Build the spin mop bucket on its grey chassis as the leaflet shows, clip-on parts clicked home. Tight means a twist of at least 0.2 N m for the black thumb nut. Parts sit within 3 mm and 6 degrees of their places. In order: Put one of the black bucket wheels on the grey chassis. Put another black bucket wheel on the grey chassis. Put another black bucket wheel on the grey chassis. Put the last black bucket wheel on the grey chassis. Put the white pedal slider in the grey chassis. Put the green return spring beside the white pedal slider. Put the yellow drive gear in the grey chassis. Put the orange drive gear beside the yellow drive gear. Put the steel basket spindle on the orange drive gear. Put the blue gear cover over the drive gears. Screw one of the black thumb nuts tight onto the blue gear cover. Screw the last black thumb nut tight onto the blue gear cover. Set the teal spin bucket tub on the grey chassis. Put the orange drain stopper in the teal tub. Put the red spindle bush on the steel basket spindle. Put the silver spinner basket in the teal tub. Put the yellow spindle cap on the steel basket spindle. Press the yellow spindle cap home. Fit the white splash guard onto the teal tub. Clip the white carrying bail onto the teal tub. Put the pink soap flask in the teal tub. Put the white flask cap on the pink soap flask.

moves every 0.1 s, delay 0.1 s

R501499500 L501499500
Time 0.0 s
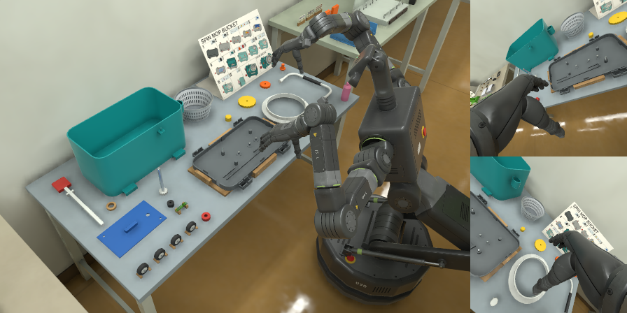C545 R555715593500600500410500544096t515488623i521606624m504606625r487607622l472604602e628693638 L542724484500600500590500456096t515512623i521394624m504394625r487393622l472396602e575727415

Lm500502500
Li498500500m500519499r500511501l500502501
R502499501 L502498501i496500500m500544485r500542494l502524507
Li495500500m501555462r502563467l506554496
Lm502541456r503550448l507561468
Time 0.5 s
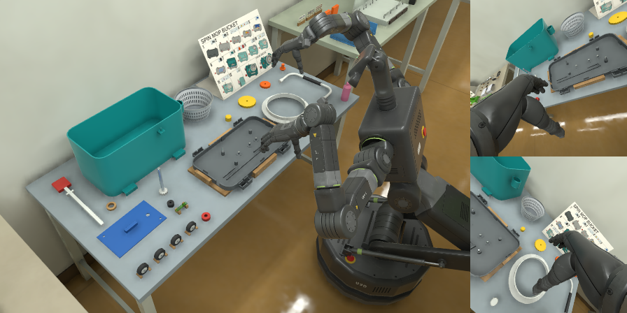C545 R555715593500600500410500544096t515488623i521606624m504606625r487607622l472604602e628693638 L542724484500600500590500456091t515512623i519394624m504417622r487410622l472403606e575727415

Li498500500m502517469r502523457l505538455
Lm501504488l501511465
Lm500501494l500500486
L501499500i500501500m500500496r500499495l500499494
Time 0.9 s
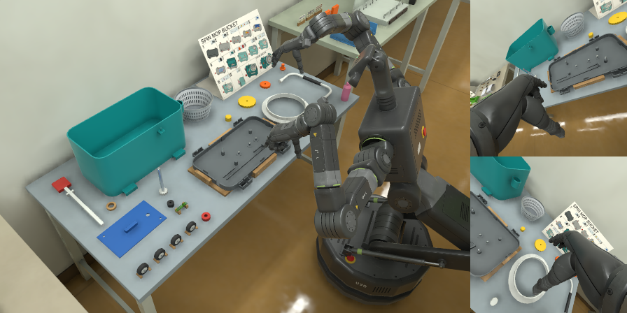C545 R556715593500600500410500544096t515488623i521606624m504606625r487607622l472604602e628693638 L542724484500600500590500456071t515512623i516395624m506456579r490461571l479462566e575727415

L494502497500497500500t500494501i500506501
L482507491500493500500t500489501i500511501
L470513485500488500500t500488501i500514501m500500499
L462516481500484501500t500487500i500513500
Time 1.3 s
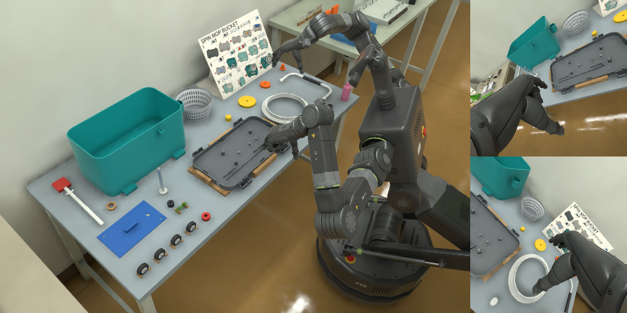C545 R556715593500600500410500544096t515488623i521606624m504606625r487607622l472604602e628693638 L538726483500600500592500460062t515506624i516402625m506456575r490460566l478461560e576728415

L459517480500482501500t500494500i500506500
L459517480500481501500t500494500i500503500
L460516481499481500500t500495500i500505500l501500499
L462515482499481501500t500490500i500510500m500500498r500500498l501500498
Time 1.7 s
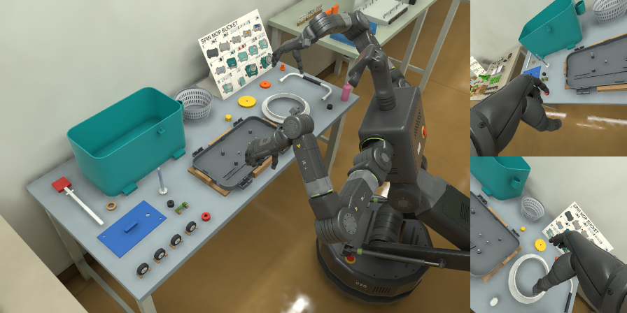C545 R556715593500600500410500544096t515488623i521606624m504606625r487607622l472604602e628693638 L522733474500600500598500483045t515495624i516413625m506456574r490460566l478461560e576731414

L463515483500481501500t500498500i500502500m501500500r500500499l501500500
L464515483500481501500t500502500i500496500m500500501r500500501
L464515483500481501500m500500501r500500501l500500501
L464514483499481501500
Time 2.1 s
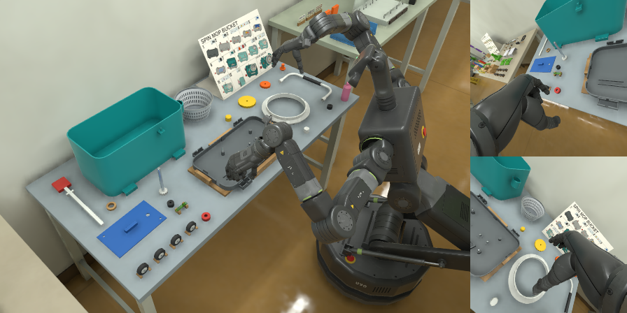C545 R556715593500600500410500544096t515488623i521606624m504606625r487607622l472604602e628693638 L506740467501600500600499509038t515490624i516417625m507456574r490460566l479461559e574731415

L464514483499481501500
L464515482500481501500
L464515482500481501500
L463515482500481501500
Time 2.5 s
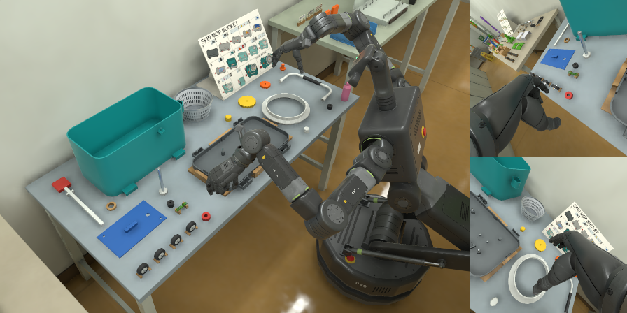C545 R556715593500600500410500544096t515488623i521606624m504606625r487607622l472604602e628693638 L491747459500600500594500535042t515492624i516414625m506456574r490460566l479461560e569730419

L462517483500481501500
L461520482500481501500
L464524483499482500500
L469528485499483501500e481499522
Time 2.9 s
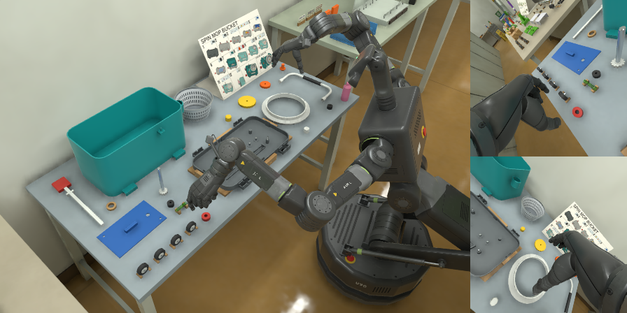C545 R556715593500600500410500544096t515488623i521606624m504606625r487607622l472604602e628693638 L475754451500600501581499559042t515493624i516414625m506456574r490460566l479461560e561729426

L478529490500487501500
L489526494500491501500
L497518499
hold
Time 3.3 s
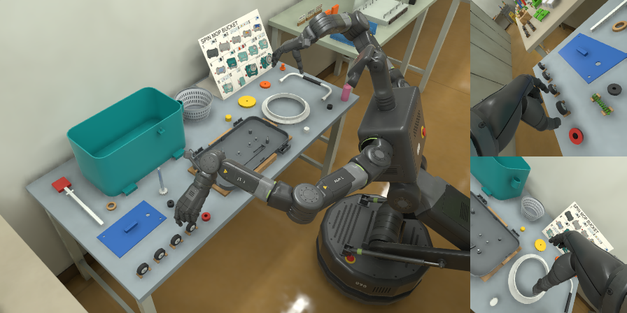C545 R555715593500600500410500544096t515488623i521606624m504606625r487607622l472604602e628693638 L466766447500600500568500573042t515493624i516414625m506456574r490460566l479461560e555730433

L501500501
hold
hold
hold
hold
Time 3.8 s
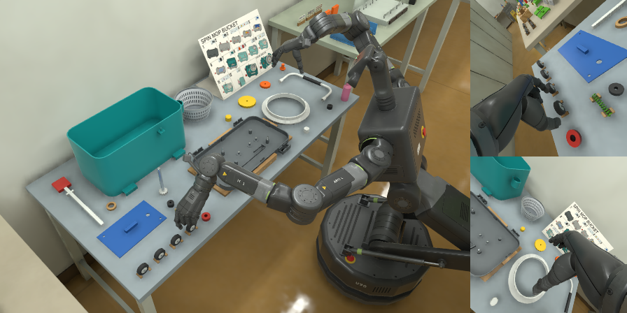C545 R556715593500600500410500544096t515488623i521606624m504606625r487607622l472604602e628693638 L465769446500600500568500574042t515493624i516414625m506456574r490460566l479461560e555730433

L502497501
L503496501
hold
hold
hold
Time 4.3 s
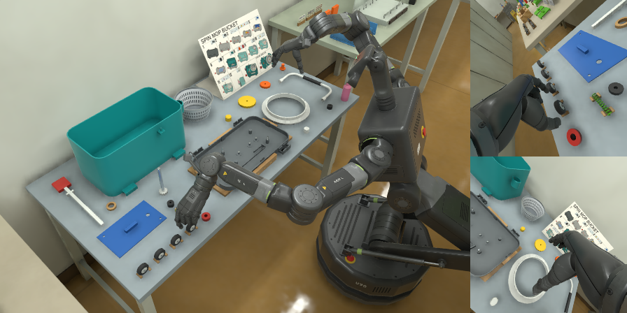C545 R556715593500600500410500544096t515488623i521606624m504606625r487607622l472604602e628693638 L466768447500600500568500574042t515493624i516414625m506456574r490460566l479461560e555730433

L501507501500498500500t500496500i500504500
L501515501t500494500i500506500
L501519501500498500500
L501516501t500496500i500505500
L501511500t500497500i500505500
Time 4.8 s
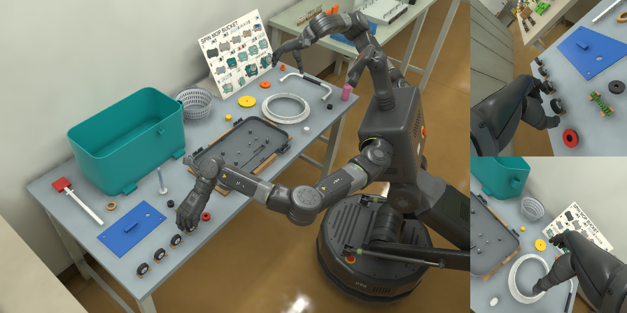C545 R555715593500600500410500544096t515488623i521606624m504606625r487607622l472604602e628693638 L466773447500600500566500575035t515488624i516419625m506456574r490460566l479461560e555732433

L501506500t500497500
Lt500497500i500505500
Lt500496500i500504500
Lt500496500i500504500
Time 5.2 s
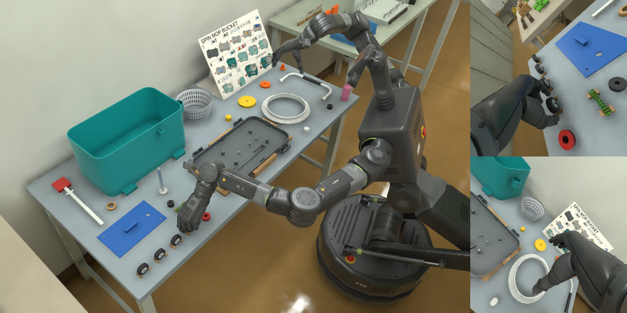C545 R556715593500600500410500544096t515488623i521606624m504606625r487607622l472604602e628693638 L466777447500600500566500575029t515484624i516425625m506456574r490460566l479461560e555733433

Lt500496500i499504500
Lt500496500i500504500
Lt500496500i500504500
Lt500499500i500502500
Lt500495499i500506499m500500499r500500499l500500499
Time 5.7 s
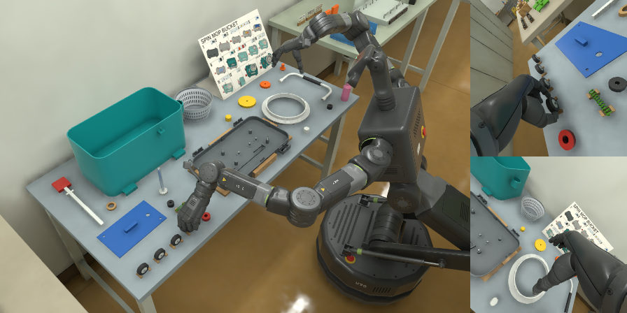C545 R556715593500600500410500544096t515488623i521606624m504606625r487607622l472604602e628693638 L466777447500600500566500575022t515480625i515429626m506456574r490460566l479461560e555733433

Lt500490498i501510498m500500497r500500497l501500497
Lt500489498i501511497
Lt501488498i502513497m500500497r500500497l501499497
Lm500500497r500500497l501500497
Li501512498m500500497
L502492501m500500497r500500497l500500498
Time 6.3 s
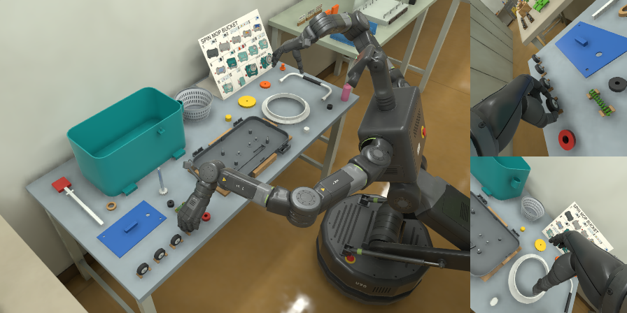C545 R556715593500600500410500544096t515488623i521606624m504606625r487607622l472604602e628693638 L466777447500600500566500575020t515479624i516431625m506456570r490460562l479461556e555733433

L502481502
L508471509m500500497r500499497l500500498
L520468521e502489499
L530473532m500500497r500499498l500499498e505490496
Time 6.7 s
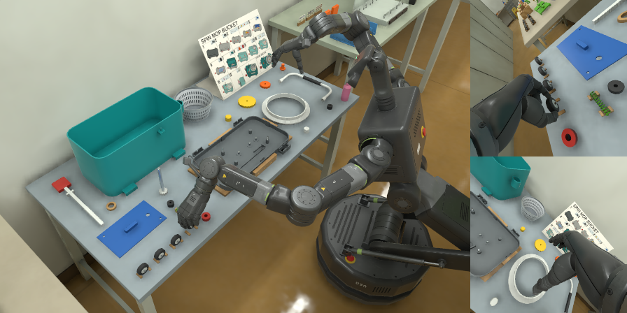C545 R555715593500600500410500544096t515488623i521606624m504606625r487607622l472604602e628693638 L466771448500600500566500575020t515479624i515431626m507456567r490460559l479461554e555732433

L536482537
L538491539
L538495540m500499499r499499499l500499499
L539496542
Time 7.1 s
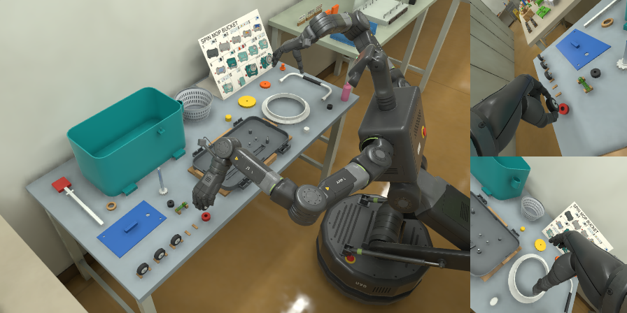C545 R556715593500600500410500544096t515488623i521606624m504606625r487607622l472604602e628693638 L479764462499600500566500575020t515479624i515431626m507456564r490459557l478460552e557729431

L539496542e495496507
L539496542r500498499l500499500e492493512
L539496542e491491514
L539497542e490488517
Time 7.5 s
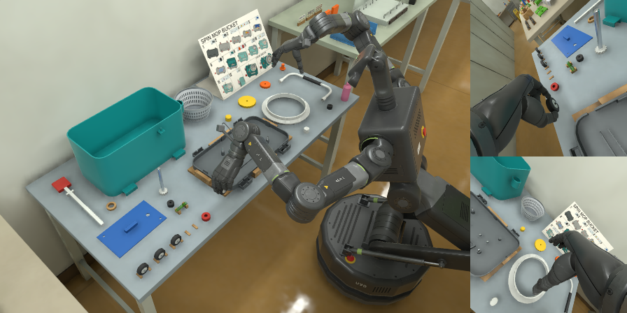C545 R556715593500600500410500544096t515488623i521606624m504606625r487607622l472604602e628693638 L494762479499600500566501575021t515479624i515431626m507455563r490458556l478459551e556728433

L539497542e490483519
L540496542e490475523
Re500501500 L540496541e491471527
L539495541e492470532
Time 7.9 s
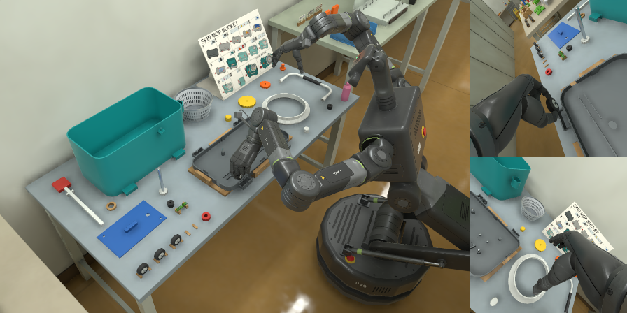C545 R556715593500600500410500544096t515488623i521606624m504606625r487607622l472604602e628693638 L509762495499600500566501575021t515479624i515431626m507455563r490457556l478458551e552721440

L539496541e493470535
L539496542e497463541
L539496542e502459543
L539495541e504463546
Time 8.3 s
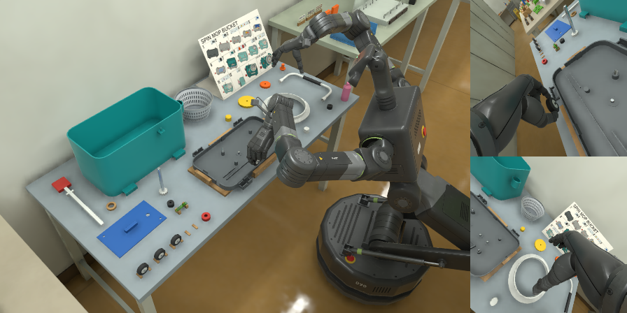C545 R556715593500600500410500544096t515488623i521606624m504606625r487607622l472604602e629692637 L525760512499600500566501575021t515479624i515431626m507455563r490457556l478458551e550708453

L539495540e503473547
L538497540e506474548
L538499540e508478550
L536503539e506487549
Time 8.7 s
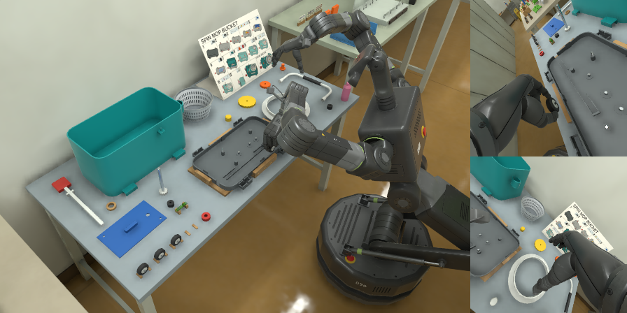C545 R556715593500600500410500544096t515488623i521606624m504606625r487607622l472604602e628692637 L540759529499600500566501575021t515479624i515431626m507455563r490457556l478458551e551694472

L533511534e502499546
L524517525e500504536
L515521514
L506517505
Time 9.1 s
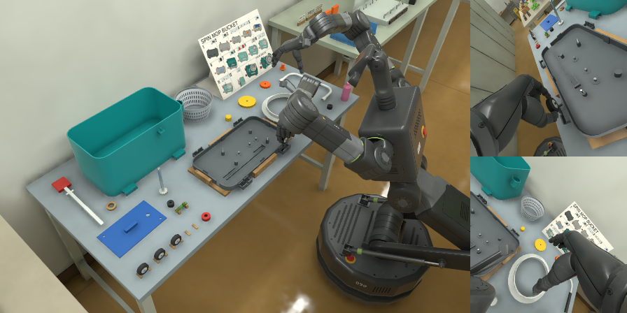C545 R556715593500600500410500544096t515488623i521606624m504606625r487607622l472604602e628692637 L553763543500600500566501575021t515479624i515431626m507455563r490457556l478458551e553691490

L502509501
L500502499500500500500
hold
hold
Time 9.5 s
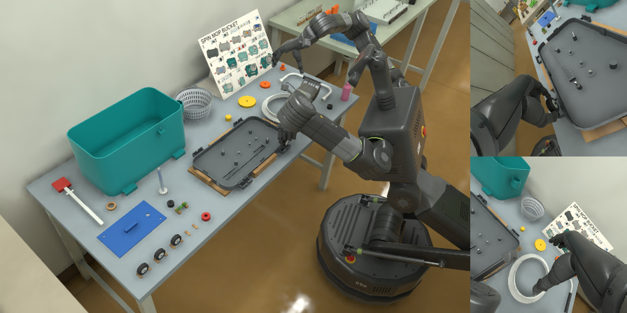C545 R556715593500600500410500544096t515488623i521606624m504606625r487607622l472604602e628692637 L554768544500600500566500575021t515479624i515431626m507455563r490457556l478458551e552693494

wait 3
L500499499
Lt500488498i502512497
hold
hold
L501505499
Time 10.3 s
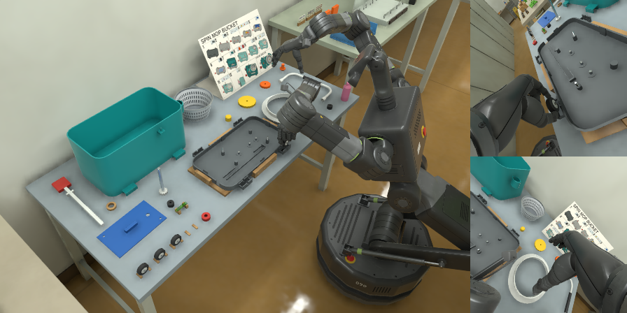C545 R556715593500600500410500544096t515488623i521606624m504606625r487607622l472604602e628692638 L554768544500600500566500575021t515479625i515431625m507455563r490457556l478458551e552693493

L501511498
L501513499
L501510500
L501507500
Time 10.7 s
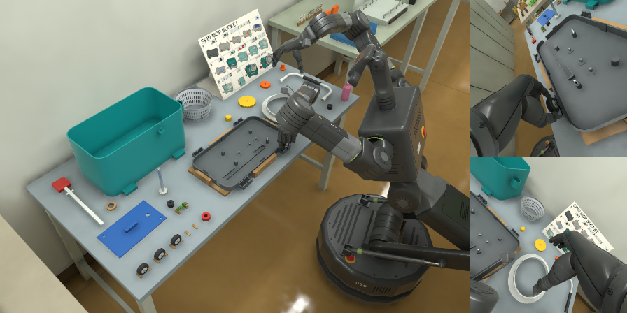C545 R556715593500600500410500544096t515488623i521606624m504606625r487607622l472604602e628692638 L554772544500600500566500575021t515479625i515431625m507455563r490457556l478458551e551695494

L501506499
hold
hold
hold
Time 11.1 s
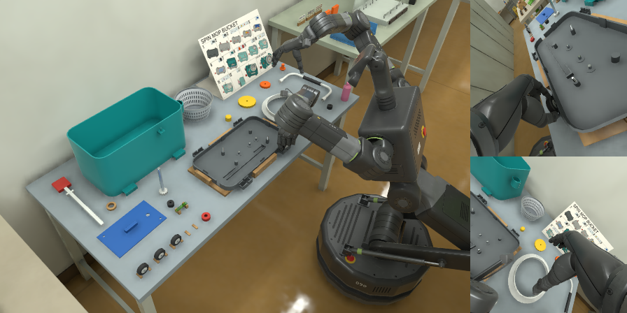C545 R556715593500600500410500544096t515488623i521606624m504606625r487607622l472604602e628692638 L554775544500600500566500575021t515479625i515431625m507455563r490457556l478458551e550696495

L501500499t501490498i501509498
L500501499t500497500i500503500
Lt500501500i500499500
Lt500501500i500499500
L501499500t500502500i500498500
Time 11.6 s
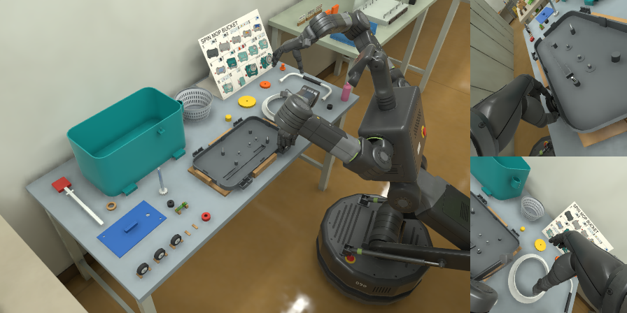C545 R556715593500600500410500544096t515488623i521606624m504606625r487607622l472604602e628692637 L554775544500600500566500575022t514480625i515430626m507455563r490457556l478458551e550697495

Lt500502500i500498500
Lt500505500i500494500m500500502r500501501l500501501
Lt500502500m500501506r500500503l500500503
Lm500502507r500501504l500501504
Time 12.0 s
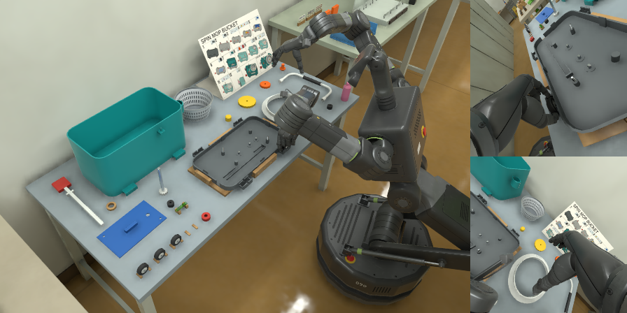C545 R556715593500600500410500544096t515488623i521606624m504606625r487607622l472604602e628692637 L554776544500600500566500575027t514483625i515427626m507455563r490457556l478458551e550697495

Lm500501507r500503505l501502506
Lm500500505r500502506
Lr500500503l501500502
L500492499t501504500i501496500m500499502r500500502l500500502
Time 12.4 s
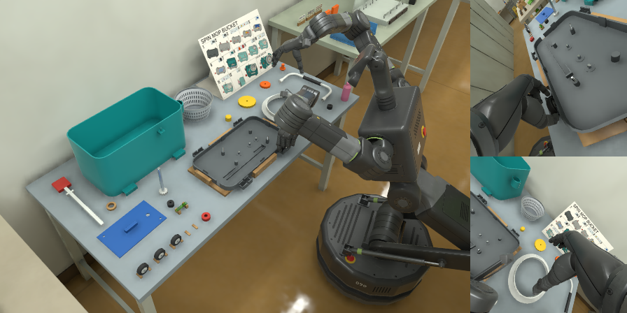C545 R556715593500600500410500544096t515488623i521606624m504606625r487607622l472604602e628692638 L554776544500600500566500575029t514484625i515423626m507457572r490460562l478460557e550697495

L499482498t501509500i501491500r500500502
L491476489i500492500
L479479475l501501501
L468486464e498499454
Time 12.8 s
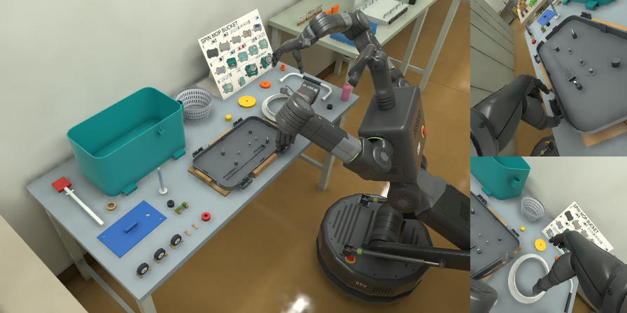C545 R556715593500600500410500544096t515488623i521606624m504606625r487607622l472604602e628692637 L552770542500600500566500575040t515491625i515415626m507456574r490459565l478460559e551694492

L464493459
L463497459
L463500458
L463499459
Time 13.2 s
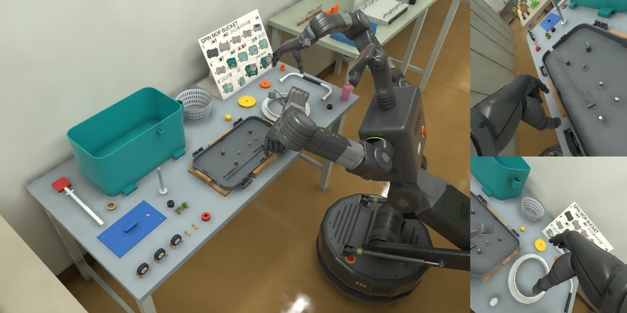C545 R556715593500600500410500544096t515488623i521606624m504606625r487607622l472604602e629692638 L539767527500600500566500575042t515492625i515414626m507456574r490459566l479461560e550696472

L464498459e506512459
L464498459500499501500e508512462
L464499460
L463499460e505524464
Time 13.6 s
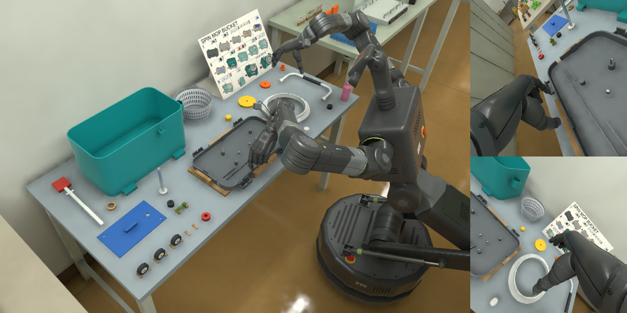C545 R556715593500600500410500544096t515488623i521606624m504606625r487607622l472604602e628692638 L524767510500600500565500576042t515492625i515414626m507456574r490459566l479461560e553701454

L464498460
L464499459e505525473
L463499459e505523478
L464499460
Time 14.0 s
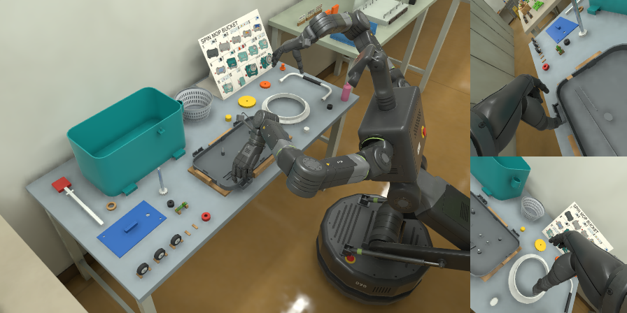C545 R556715593500600500410500544096t515488623i521606624m504606625r487607622l472604602e628692638 L508766493500600500565500576042t515492625i515414626m507456574r490459566l479461560e556711440

L464498460
L463497460
L464498461
L464499461
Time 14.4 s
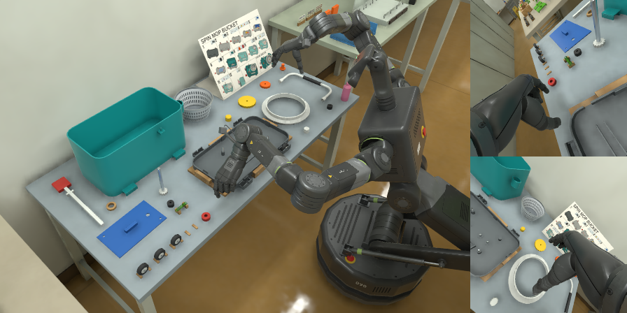C545 R556715593500600500410500544096t515488623i521606624m504606625r487607622l472604602e628692638 L493766476501600500565500576042t515492625i515414626m507456574r490459566l479461560e559717432

L463498460
L464498461500499501500
L464497461
L463497461
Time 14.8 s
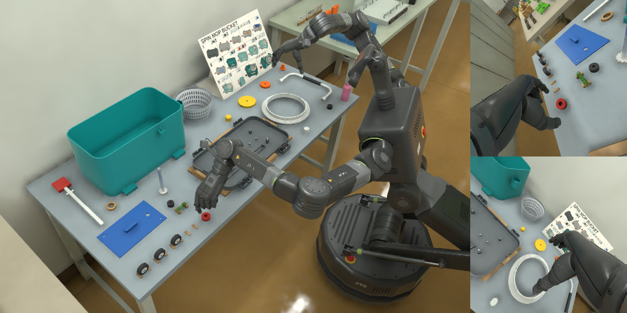C545 R556715593500600500410500544096t515488623i521606624m504606625r487607622l472604602e628692638 L478767459501600500565499576042t515492625i515414626m507456574r490459566l479461560e559720431

L463497462
L464498463
L466498465e485500523
L473500472e484500524
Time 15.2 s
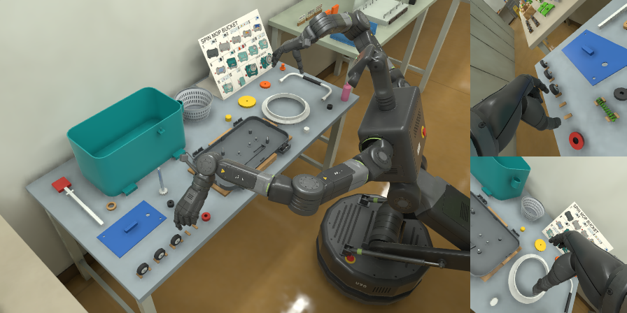C545 R556715593500600500410500544096t515488623i521606624m504606625r487607622l472604602e629692638 L463767443501600500564499577042t515492625i515414626m507456574r490459566l479461560e555722436

L481502481
L489504491
hold
hold
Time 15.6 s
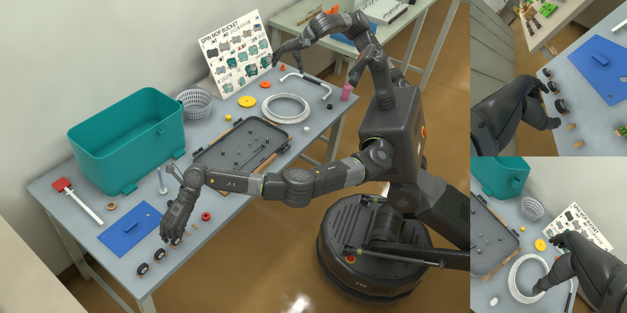C545 R556715593500600500410500544096t515488623i521606624m504606625r487607622l472604602e629692638 L454768433501600500564499577042t515492625i515414626m507456574r490459566l479461560e550722443

hold
hold
hold
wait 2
L502498502
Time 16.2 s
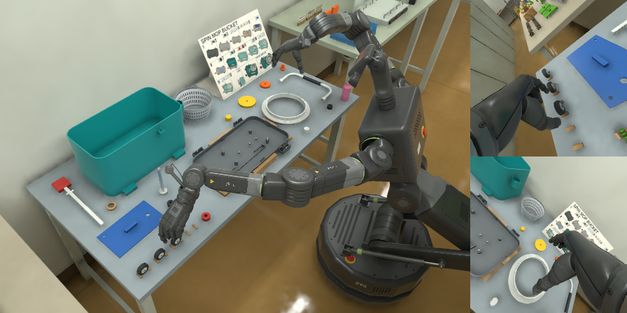C545 R556715593500600500410500544096t515488623i521606624m504606625r487607622l472604602e629692638 L454768433500600500564500576042t515492625i515414626m507456574r490459566l479461560e550722443

hold
hold
hold
L502507500t500496500i500503500
L502515500
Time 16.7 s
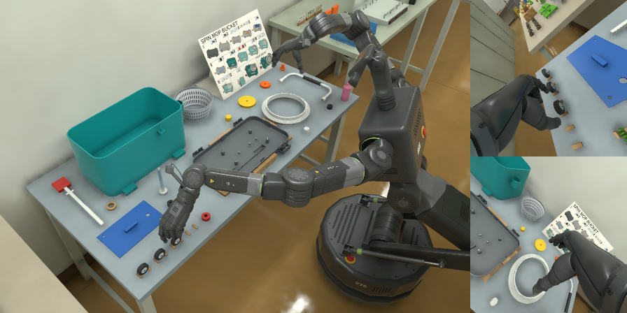C545 R556715593500600500410500544096t515488623i521606624m504606625r487607622l472604602e629692638 L454768434500600500564500576042t515492625i515414626m507456574r490459566l479461560e550722443

L502519500t500496500i500503500
L502516501t500497500i500504500
L502510501t500497500i500504500
L502505500t500497500i500504500
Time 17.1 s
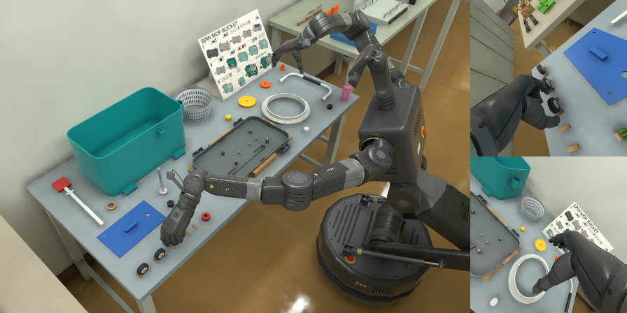C545 R555715593500600500410500544096t515488623i521606624m504606625r487607622l472604602e629692638 L454776434500600500564500576035t515488625i515419626m507456574r490459566l479461560e550725442

Lt500497500i500505500
L502499500500501500500t500496500i500505500
Lt500496500i500506500
Lt500496500i500506500
